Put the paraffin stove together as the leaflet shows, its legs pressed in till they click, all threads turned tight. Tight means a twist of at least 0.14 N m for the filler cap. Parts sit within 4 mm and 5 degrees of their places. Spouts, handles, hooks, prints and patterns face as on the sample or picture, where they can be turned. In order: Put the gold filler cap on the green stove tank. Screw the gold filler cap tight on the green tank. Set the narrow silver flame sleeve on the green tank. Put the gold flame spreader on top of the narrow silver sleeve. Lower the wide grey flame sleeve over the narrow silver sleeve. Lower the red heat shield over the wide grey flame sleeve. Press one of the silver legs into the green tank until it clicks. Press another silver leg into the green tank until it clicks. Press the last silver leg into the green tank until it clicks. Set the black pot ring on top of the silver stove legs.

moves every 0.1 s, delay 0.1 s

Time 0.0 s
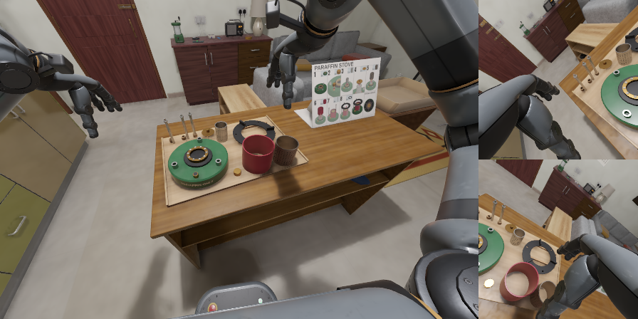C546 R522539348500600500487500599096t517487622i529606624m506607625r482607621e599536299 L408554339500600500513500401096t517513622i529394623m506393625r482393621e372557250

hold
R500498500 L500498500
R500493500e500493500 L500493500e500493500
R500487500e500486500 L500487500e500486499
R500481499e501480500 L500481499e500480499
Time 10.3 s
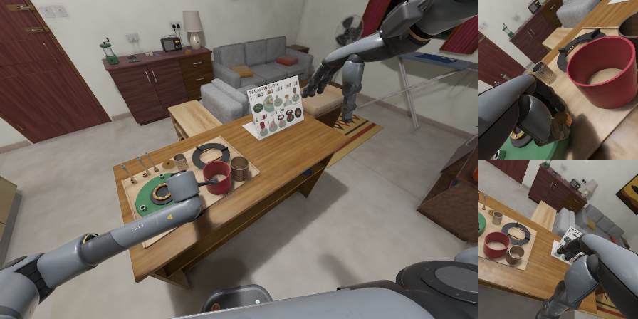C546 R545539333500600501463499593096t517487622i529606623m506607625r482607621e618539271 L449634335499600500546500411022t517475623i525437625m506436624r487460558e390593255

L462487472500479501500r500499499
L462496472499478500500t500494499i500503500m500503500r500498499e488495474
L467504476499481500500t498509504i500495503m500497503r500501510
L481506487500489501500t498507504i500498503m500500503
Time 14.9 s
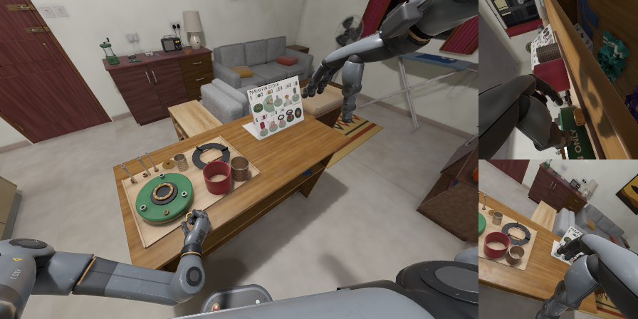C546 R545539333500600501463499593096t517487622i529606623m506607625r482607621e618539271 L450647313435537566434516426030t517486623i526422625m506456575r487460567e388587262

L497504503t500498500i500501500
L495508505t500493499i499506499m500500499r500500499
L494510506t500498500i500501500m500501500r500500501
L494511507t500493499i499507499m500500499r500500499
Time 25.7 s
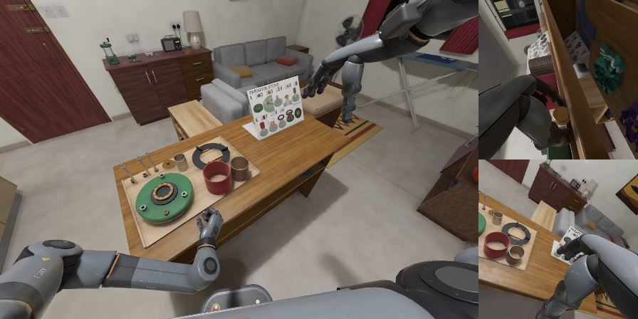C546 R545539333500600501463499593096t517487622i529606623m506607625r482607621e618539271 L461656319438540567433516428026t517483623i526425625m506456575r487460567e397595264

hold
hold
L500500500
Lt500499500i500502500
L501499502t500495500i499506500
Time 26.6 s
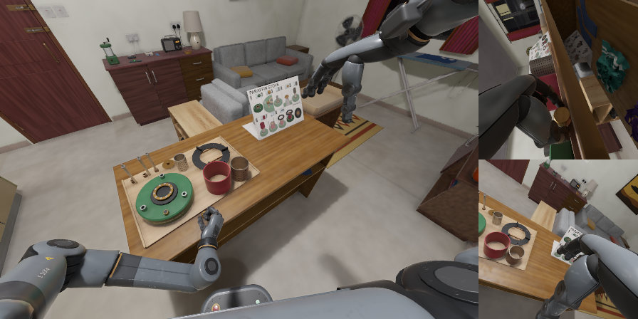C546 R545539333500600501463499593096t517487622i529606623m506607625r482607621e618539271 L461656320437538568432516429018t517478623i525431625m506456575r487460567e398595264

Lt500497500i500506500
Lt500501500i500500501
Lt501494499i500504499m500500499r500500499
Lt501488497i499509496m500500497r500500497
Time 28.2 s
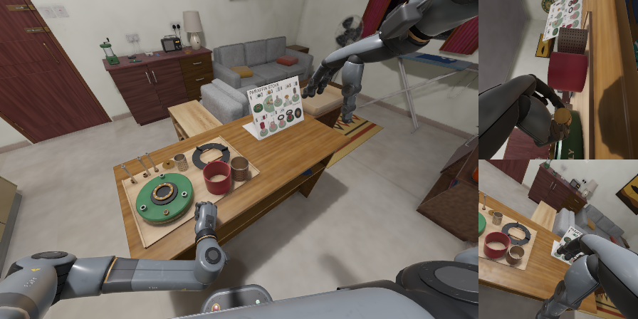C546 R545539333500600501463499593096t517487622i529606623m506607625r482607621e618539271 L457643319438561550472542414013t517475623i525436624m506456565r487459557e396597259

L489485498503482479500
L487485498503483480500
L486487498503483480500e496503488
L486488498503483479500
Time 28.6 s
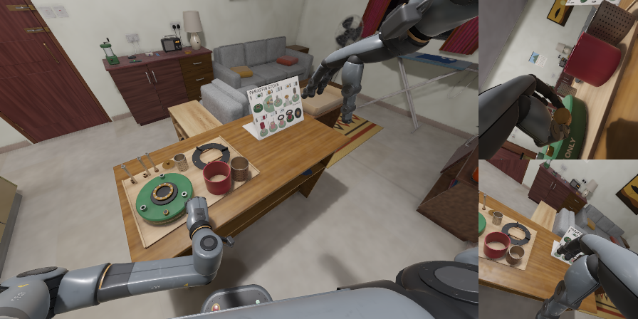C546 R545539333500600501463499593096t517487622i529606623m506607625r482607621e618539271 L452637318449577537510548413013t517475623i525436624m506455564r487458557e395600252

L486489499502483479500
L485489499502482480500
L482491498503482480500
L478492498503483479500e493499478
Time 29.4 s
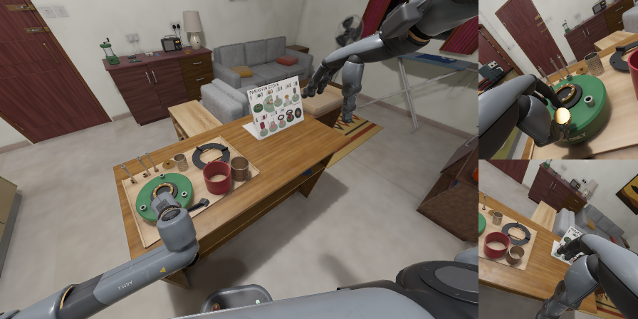C546 R545539333500600501463499593096t517487622i529606623m506607625r482607621e618539271 L436631316491596527578524442013t517475623i525436624m506455564r487458557e390600234

L473503499503483480500
L475505499503483480500
L483509499502486484500e502500480
L492512499501490488500e503501487
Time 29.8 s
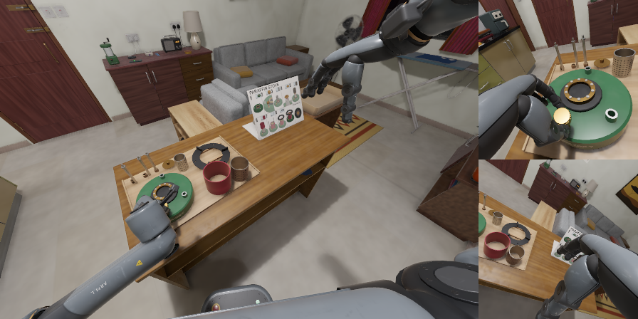C546 R545539333500600501463499593096t517487622i529606623m506607625r482607621e618539271 L425633315513594532594499465013t517475623i525436624m506455564r487458557e388599221

L497510500501494493500
hold
hold
hold
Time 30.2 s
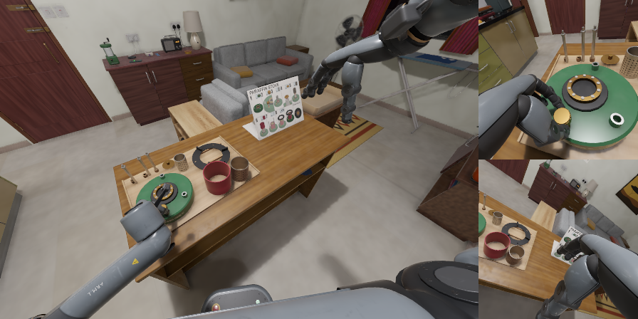C546 R545539333500600501463499593096t517487622i529606623m506607625r482607621e618539271 L424636315519592534596491472013t517475623i525436624m506455564r487458557e390599217

L501500499500500501500
L502502499499500502500
L503503499
L502505499
L500506500
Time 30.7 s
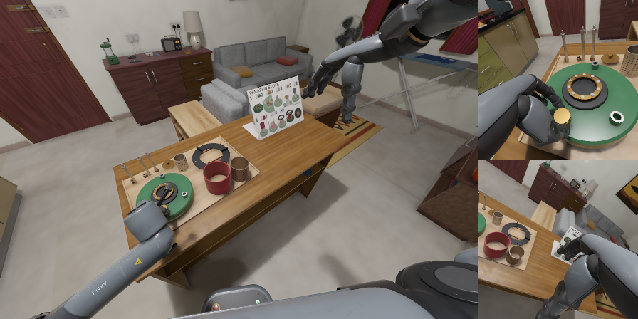C546 R545539333500600501463499593096t517487622i529606623m506607625r482607621e618539271 L425637315517593533596493472013t517475623i525436624m506455564r487458557e390600218

L500506500
L500505500
L500505500
L500505500
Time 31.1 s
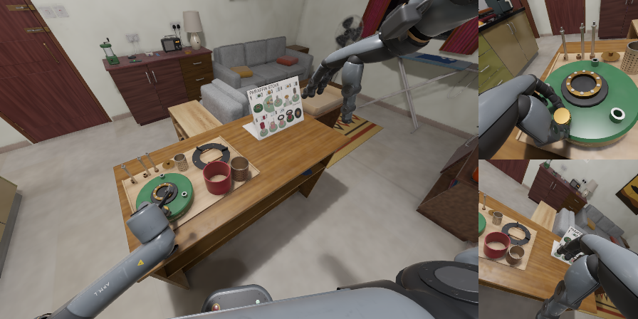C546 R545539333500600501463499593096t517487622i529606623m506607625r482607621e618539271 L425639315517593533596493472013t517475623i525436624m506455564r487458557e391600218

L500505499
L500505499
hold
hold
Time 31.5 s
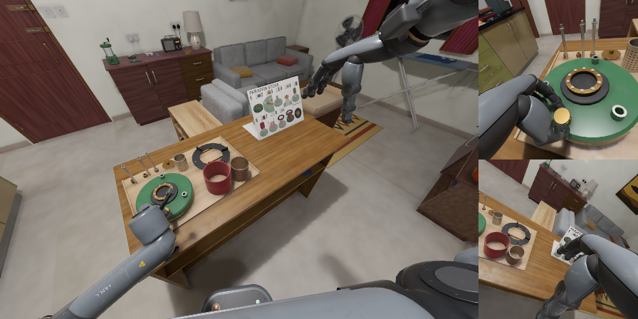C546 R545539333500600501463499593096t517487622i529606623m506607625r482607621e618539271 L425642315517593533596493472013t517475623i525436624m506455564r487458557e391601217

L500500500t502489498i499511497r500499500
L500499500t501495499i500505499
Lt500501500i500499500r500501500
L500498500499499500500t500501500r500501500
L501494501496496501500t500502500i500498500
L501491502493492502500t500502500i500498500
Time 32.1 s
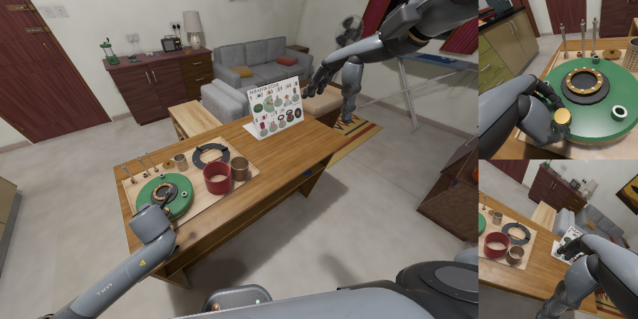C546 R545539333500600501463499593096t517487622i529606623m506607625r482607621e618539271 L425641315516593532596492473016t516477623i525434625m506455564r487458557e391601217

L501492502491490503500t500504500i500495500m500500501
L502494502491490503500t501509500i501491500m500501505r500501505e511511529
L506494504491491502500t501507500i501491500m500502507r500502506e485484547
L508495505491492501500t500504500m500501508r500502507e458446567
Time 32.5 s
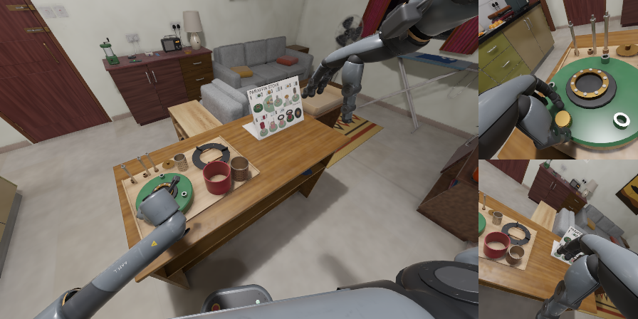C546 R545539333500600501463499593096t517487622i529606623m506607625r482607621e618539271 L426638315509597522599493488024t517482623i526427625m506456566r487459559e395606228

L501496502491492502500m500500506r500500506e456423570
L493497499492491503500r500500504e474435551
L495496498493491502500m500500502e491459533
L500495499493492501500r500500501e499472527
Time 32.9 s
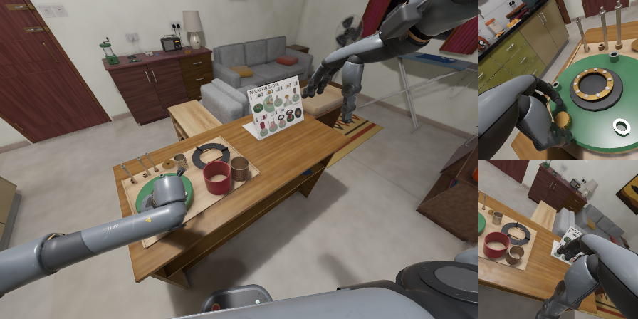C547 R545539333500600501463499593096t517487622i529606623m506607625r482607621e618539270 L426636316503599512600497502029t517485623i526423625m506456574r487460566e381581253

L501495501492492502500m500500501e503475528
L500496502492492502500e505475527
L500497502493493502500e505480521
hold
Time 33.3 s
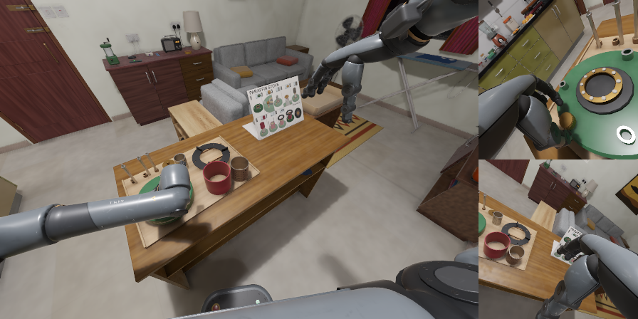C546 R545539333500600501463499593096t517487622i529606623m506607625r482607621e618539271 L426634316499600501599501514028t517485623i526423625m506456575r487460566e381569266

hold
hold
hold
Li500499500
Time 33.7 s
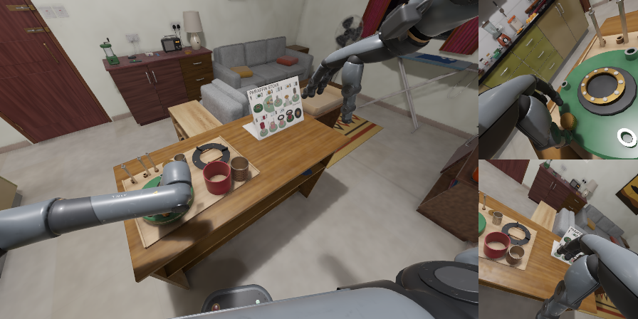C546 R545539333500600501463499593096t517487622i529606623m506607625r482607621e618539271 L426634316499600499599502516028t517485623i526423625m506456575r487460566e382567268

Lt500505501i501493501m500499508
Lt500515501i502483501m500492527
Lt500523499i502479500m500466545
Lt500523498i502481499m500443541
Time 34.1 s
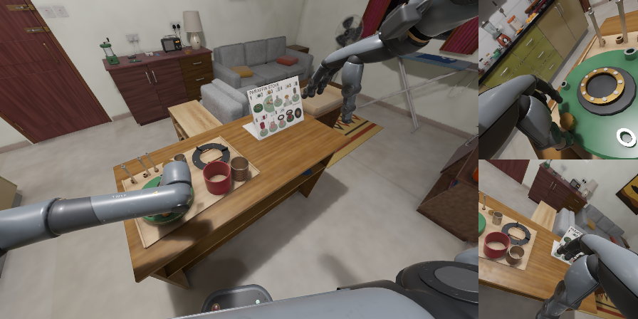C546 R545539333500600501463499593096t517487622i529606623m506607625r482607621e618539270 L426634316499600499599502516044t517493624i527412626m506454592r487460566e382567268

Li501489498m500446523
Li501492498m500468505
Lm500485500
Lm500494500
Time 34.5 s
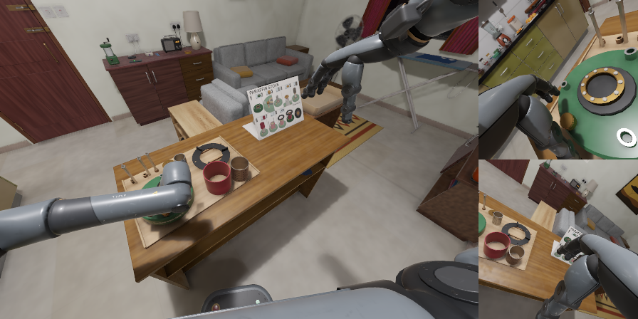C546 R545539333500600501463499593096t517487622i529606623m506607625r482607621e618539271 L426634316499600499599501516096t516512622i529395624m506398624r487460566e382567268

Lt500497501i499509501m500506500
L500500500500499499500t500491502i499512502m500511500
Lt500490502i499511501m500511500
L500501500t500489501i499510500m500511500
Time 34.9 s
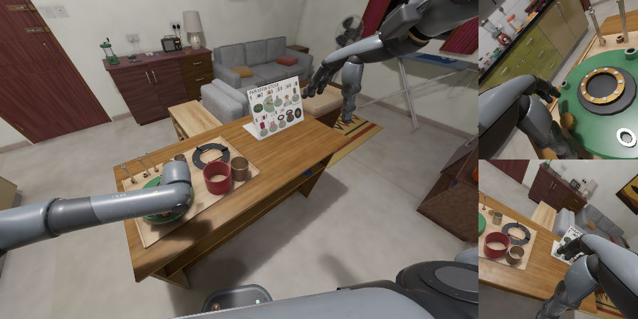C546 R545539333500600501463499593096t517487622i529606623m506607625r482607621e618539271 L426634316500600499599501517088t517507623i528404625m506402625r487460566e382567268

L500502500501500500500t500489500i499510500m500512500
L500502500t500491500i499510500m500512500
L500502500t500491500i499510500m500512500
L499503500t500490500i499510500m500512500
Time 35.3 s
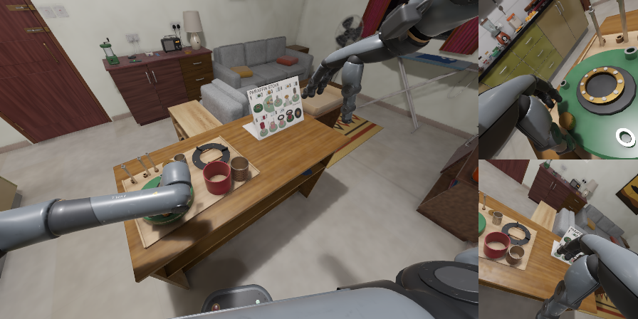C546 R545539333500600501463499593096t517487622i529606623m506607625r482607621e618539271 L426635316500600500599500517063t517495624i527415625m506416625r487460566e382567268

L499503500t500491500i499510500m500505500
L500503500t500491500i500505500m500505500
L501503500t500501500
L500503500t500497499i500504499m500505499r500500499
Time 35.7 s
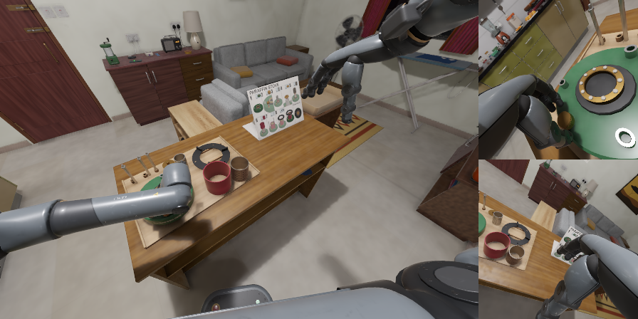C546 R545539333500600501463499593096t517487622i529606623m506607625r482607621e618539271 L426637316500600500599501517043t517484624i526425625m506424625r487460566e382568268

L500503500i500501500m500501500r500500501
L500504500t500495500
L500504500t500496500i500501500m500501500r500500501
L500503500t500499500i500499500m500499500
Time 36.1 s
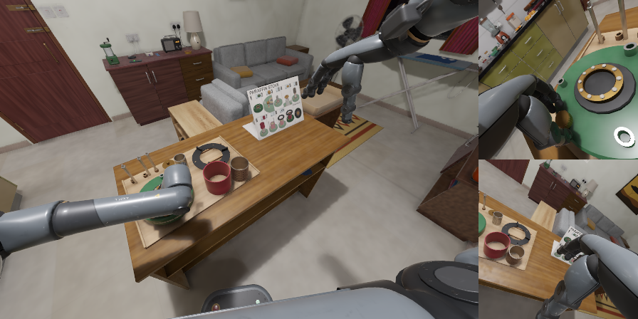C546 R545539333500600501463499593096t517487622i529606623m506607625r482607621e618539271 L426638316499600500599501517039t517482624i526426625m506427625r487460567e382569268

L500502500t500499500
L500501500i500499500m500499500
L500501500
L500501500
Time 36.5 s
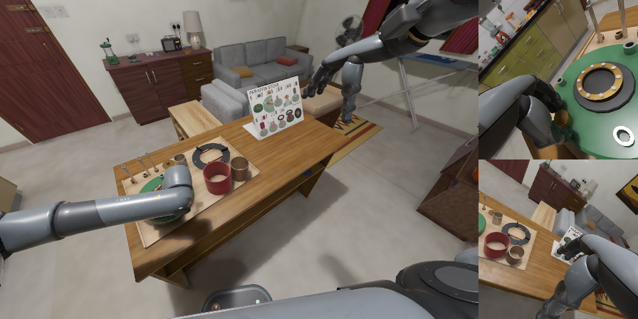C546 R545539333500600501463499593096t517487622i529606623m506607625r482607621e618539271 L426639316500600500599501517038t517481624i526426625m506426625r487460567e383569268

L500501500
hold
hold
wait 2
Le500508496
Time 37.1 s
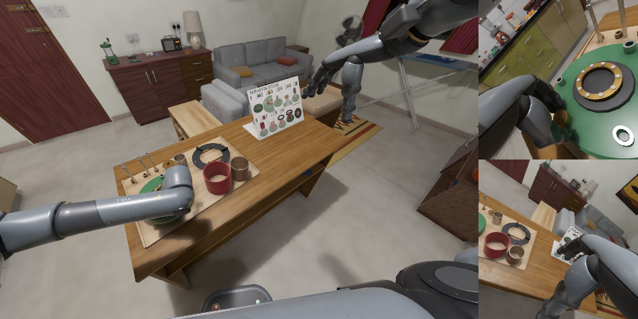C546 R545539333500600501463499593096t517487622i529606623m506607625r482607621e618539271 L426639316500600500599501517038t517481624i526426625m506426625r487460567e383569268

Lt500499500i500501500e501512494
L499501500t500495500i499505500m500505500
L500502500500501500500
L500502500500502500500t500495500i499506500m500505500
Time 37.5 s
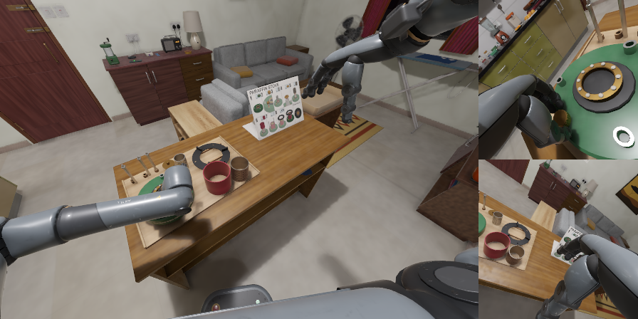C546 R545539333500600501463499593096t517487622i529606623m506607625r482607621e618539271 L425640316500600500599500517033t517478624i526429625m506428625r487460567e383572266

L500501500500503500500t500496500i499506500m500505500
L500500500500503500500t500496500i499506500m500505500
L500500500500502500500t500501500i499506500m500505500
L500500500500504500500i500501500m500505500
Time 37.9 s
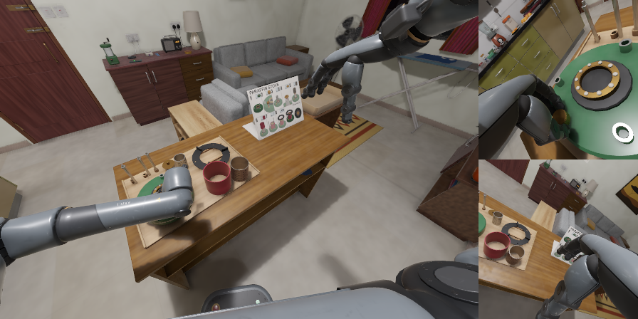C546 R545539333500600501463499593096t517487622i529606623m506607625r482607621e618539270 L425640317500600499599501513025t517475624i525434625m506434625r487460567e383572266

L500500500500507499500t500494499i500504499m500502499r500500499
L501500500500513499500t501486497i499507498m500504498r500500497
L501500500500521500500t501482496i499510497m500506497
L501500500500533500500t501487497i499508498m500505498r500500497
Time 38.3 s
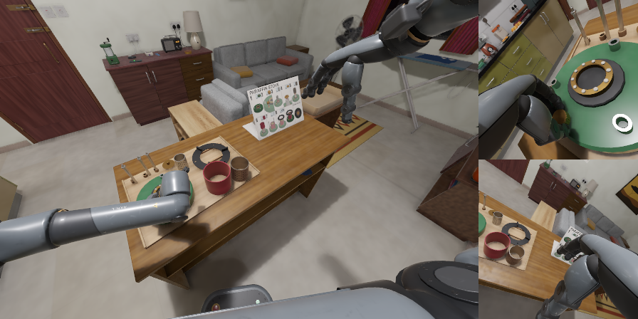C546 R545539333500600501463499593096t517487622i529606623m506607625r482607621e618539271 L426640317500600499600500497022t517474624i525435625m506436624r487460565e381570265

L501500500500545500500m500506498r500500497
L500499500501552499500t501487497r500500497
L500499500501554499500t502485496i499510497m500507497r500500497
L501500500500554500500t502483495m500507497r500500497
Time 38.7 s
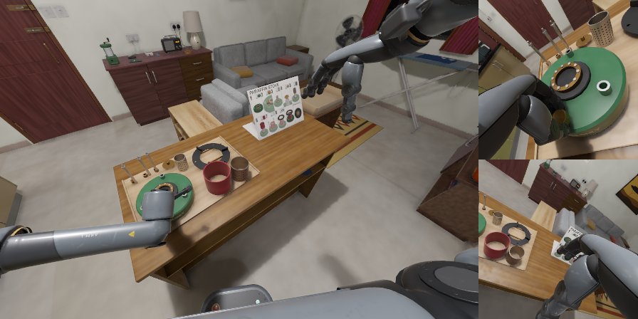C546 R545539333500600501463499593096t517487622i529606623m506607625r482607621e618539271 L426640317500600499574499433022t517474624i525435625m506436624r487460562e375562256

L501500500500553500500t502482495i499511497m500508497
L501499500500554499500r500499497
L501499499500554499500
L501499499500548499500
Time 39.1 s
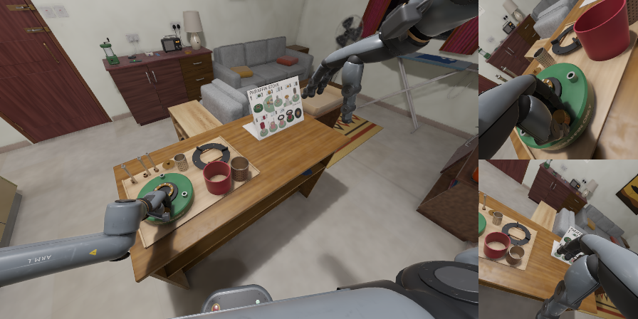C546 R545539333500600501463499593096t517487622i529606623m506607625r482607621e618539271 L426640316499600499501499400021t517473624i525435625m506436624r487459558e369548241

L500499499500539498500r500499499
L500500500499534499500
L501500500500530499500e504482515
L501499500500521499500
